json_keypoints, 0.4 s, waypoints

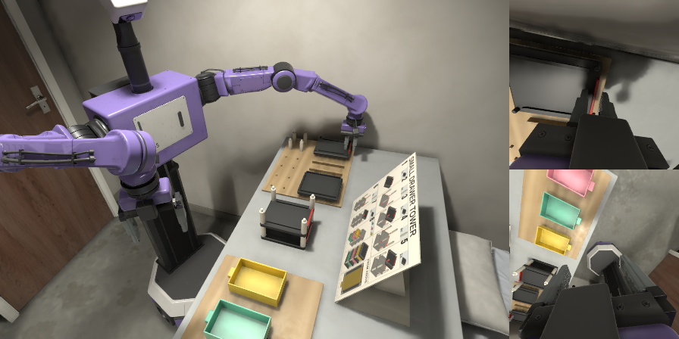R 474 -267 328, 0 0 -100, -58 -82 0, 94. L 498 659 48, 0 1 -100, 94 33 0, 24. Base. Camera 941 -434 821, -55 57 -62, 75 65 -7
{"right": {"points": [473.7, -266.8, 447.8, 506.5, -220.0, 327.9, 440.8, -313.2, 327.7]}, "left": {"points": [498.4, 658.0, 168.0, 518.6, 666.0, 48.0, 477.3, 651.4, 48.1]}, "base": [0.0, 0.0, 0.000]}

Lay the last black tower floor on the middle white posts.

{"right": {"points": [473.6, -267.2, 447.7, 506.5, -220.4, 327.7, 440.8, -313.6, 327.6]}, "left": {"points": [498.6, 658.0, 167.0, 507.7, 662.1, 47.0, 488.8, 655.4, 47.0]}, "base": [-0.1, 0.0, 0.000]}
